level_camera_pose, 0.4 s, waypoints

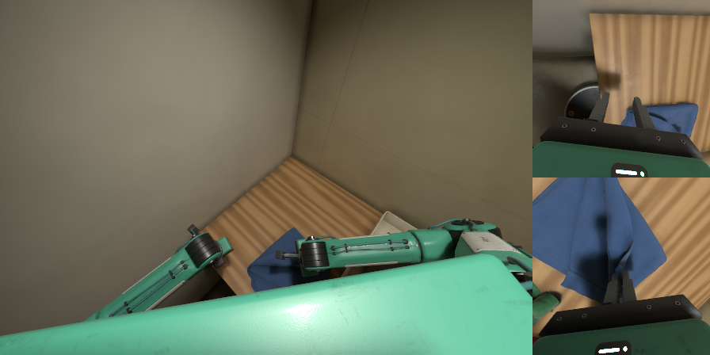R 127 775 225, -4 97 24, -15 -24 96, 7. L -163 742 229, 2 97 25, 84 -15 52, 44. Base. Head -9 52. Camera 876, 0 79 62, 100 0 0
R532694306496597524485476596007 L459686307502597525584485552044 B500500500 E500500

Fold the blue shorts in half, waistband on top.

R533696301485593535468462587007 E501501
